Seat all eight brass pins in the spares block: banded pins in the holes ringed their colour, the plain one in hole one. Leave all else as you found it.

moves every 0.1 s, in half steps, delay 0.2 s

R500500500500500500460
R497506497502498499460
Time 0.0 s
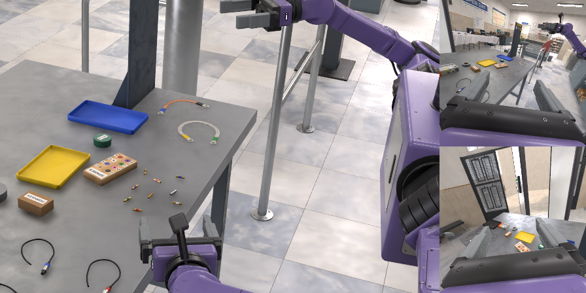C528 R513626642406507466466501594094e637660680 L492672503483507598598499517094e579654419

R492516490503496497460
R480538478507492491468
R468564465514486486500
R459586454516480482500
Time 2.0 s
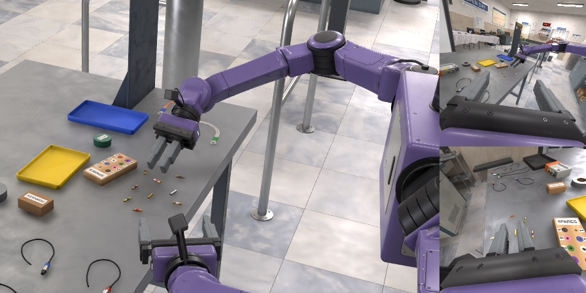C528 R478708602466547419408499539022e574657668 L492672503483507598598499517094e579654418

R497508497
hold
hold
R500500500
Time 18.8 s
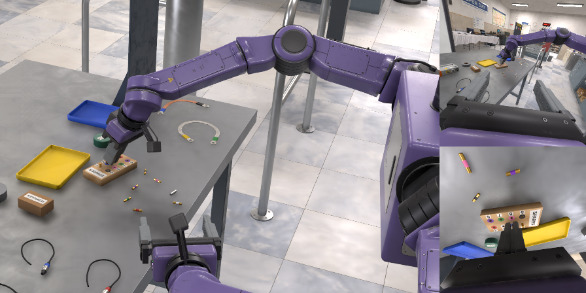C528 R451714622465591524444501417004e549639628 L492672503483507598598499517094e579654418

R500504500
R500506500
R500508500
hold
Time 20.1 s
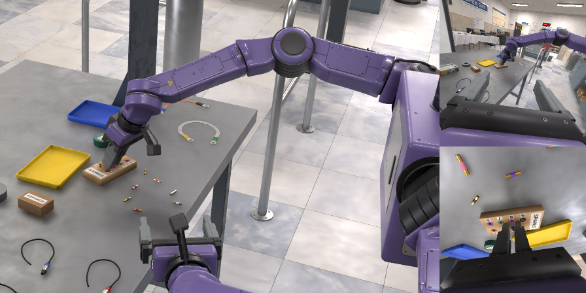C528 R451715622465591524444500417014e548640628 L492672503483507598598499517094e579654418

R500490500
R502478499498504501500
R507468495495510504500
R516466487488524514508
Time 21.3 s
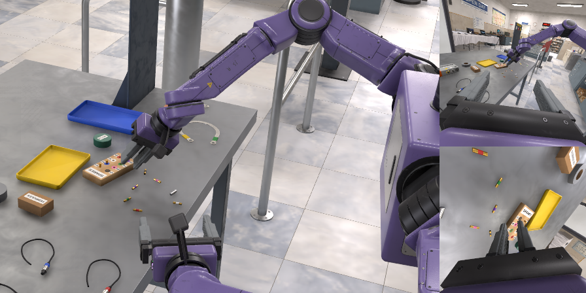C528 R464708610445581521417448482022e556624639 L492672503483507598598499517094e579654419

R562492457424580551500e518520544
R562494461419576551500
R563500463417572550500
R566510466414570549500
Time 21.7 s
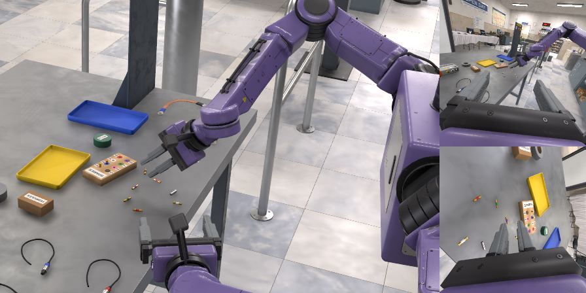C528 R477706601429568518451434557022e561626648 L492672503483507598598499517094e579654419

R567522468413564545500
R561528470418556543500
R551530477428544536500
R541526483444532527500
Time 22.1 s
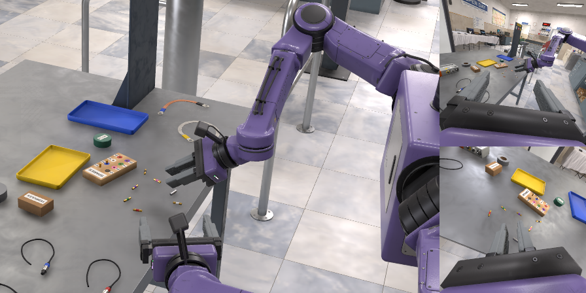C528 R489708595418555516499470595022e562637654 L493672503483507598598499517094e579654419

R527520491464520517500
R516512496480512510500
R507506497492506506500
hold
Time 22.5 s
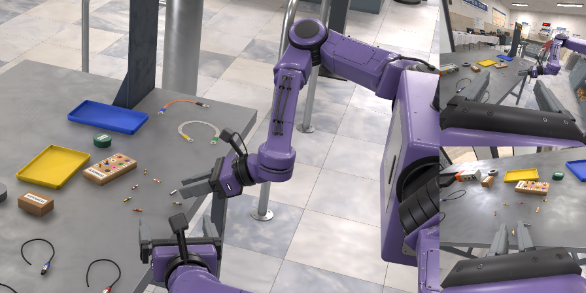C528 R495712593413547515516498599022e561644655 L492672503483507598598499517094e579654419

hold
hold
R499500503
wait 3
R496506500
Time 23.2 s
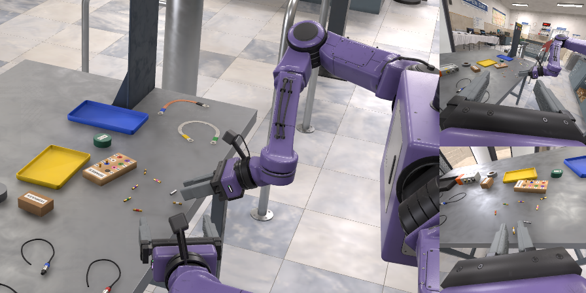C528 R496712592413547515517500598022e561645655 L492672503483507598598499517094e579654419

R489514500
R486522502
R484524502499498498500
R488522503
R494516500
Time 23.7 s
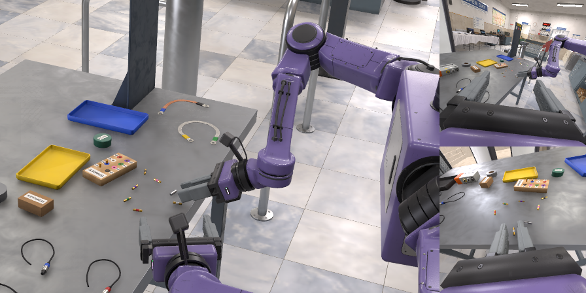C528 R494714592413547516517500598022e560646654 L492672503483507598598499517094e579654419

R500512500
R502508499
hold
hold
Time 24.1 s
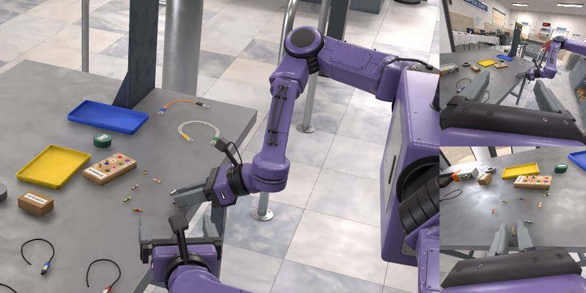C528 R492718593413547515517500599022e560648654 L492672503483507598598499517094e579654419

hold
R500502500500500500478
hold
hold
hold
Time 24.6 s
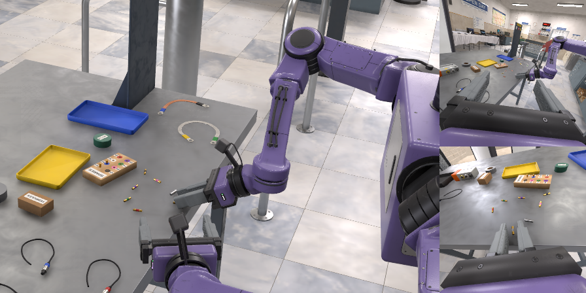C528 R493718593413547515517500599007e560649654 L493672503483507598598499517094e579654419

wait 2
R498486501
R496470502504498498500
R490444506517492493500
R483434516532484484500
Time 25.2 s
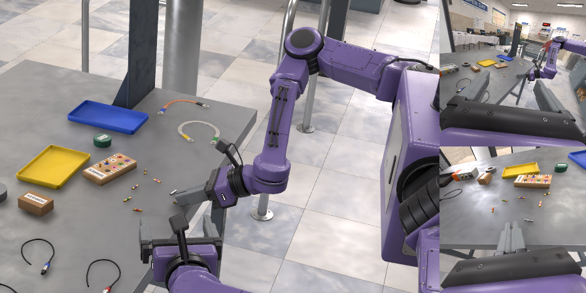C528 R492717593413547515516500599004e560647654 L492672503483507598598499517094e579654419

R469438526554470473500
R460454534570458465500
R451476540578448459500
R449490543581442456500
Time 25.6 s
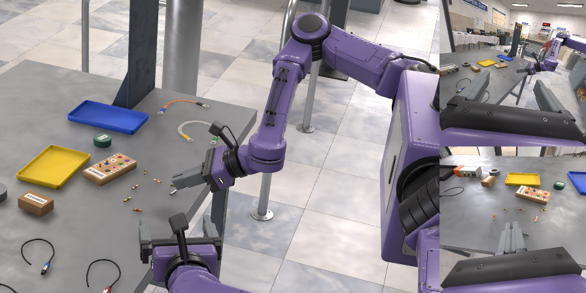C528 R489707595416552516506480598004e562638655 L493672503483507598598499517094e579654419

R449496543581438456500
R449498545579434454500
R449498545576430453500e493464466
R450498547571428453500
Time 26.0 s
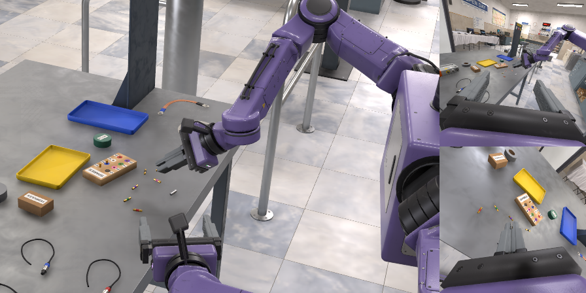C528 R480704603426565518463439570004e564626652 L492672503483507598598499517094e579654419

R452498546569424452500
R452500546566422451500
R452504546562418451500
R452510546557416450500
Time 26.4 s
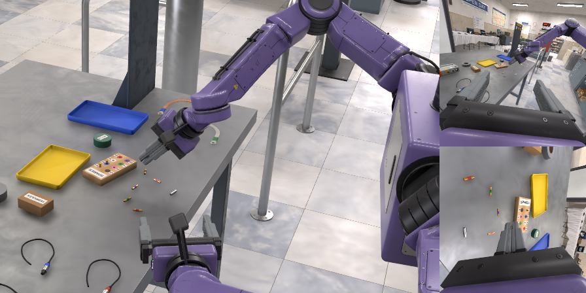C528 R469704613440578520421438504004e561620643 L492672503483507598598499517094e579654418

R454516545552416453500
R456520544546420455500
R463520537538430461500
R471516529528444469500
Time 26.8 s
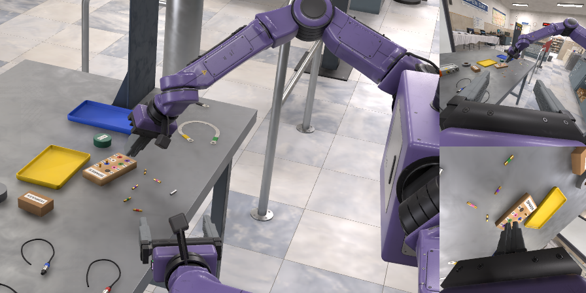C528 R461706620453586522419469450004e557623639 L492672503483507598598499517094e579654418

R480510519518462480500
R488506514510476487500
hold
R499502503504496498500
